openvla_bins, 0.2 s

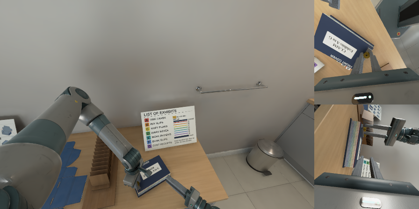R 64 419 697, -76 -34 55, -4 -82 -56, 24. L -113 445 703, 0 81 59, -30 56 -77, 24. Base. Camera 852, 0 -81 -59

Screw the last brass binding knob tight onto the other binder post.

128 128 128 128 128 128 48 128 128 128 128 128 128 69 128 128 128
